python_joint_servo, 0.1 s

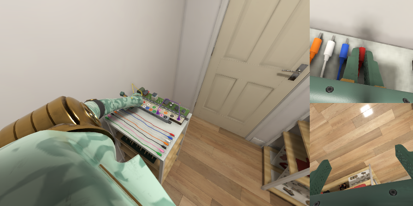R joints 17 140 -10 122 162 -87 39, 294 -399 420, 0 0 -100, 0 100 0, 110. L joints 16 55 -26 62 41 -94 -41, 315 716 16, -21 73 -65, 97 26 -2, 10. Torso joints 417. Base. Head 50 42. Camera 95 64 621, 48 57 -67, 77 -64 0
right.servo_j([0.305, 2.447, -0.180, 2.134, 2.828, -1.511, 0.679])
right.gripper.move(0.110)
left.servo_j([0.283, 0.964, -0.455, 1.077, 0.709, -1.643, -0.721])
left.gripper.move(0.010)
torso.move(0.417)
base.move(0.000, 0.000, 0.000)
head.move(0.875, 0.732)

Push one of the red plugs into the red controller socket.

right.servo_j([0.305, 2.448, -0.179, 2.135, 2.829, -1.511, 0.680])
left.servo_j([0.273, 0.976, -0.438, 1.102, 0.737, -1.668, -0.715])
left.gripper.move(0.000)
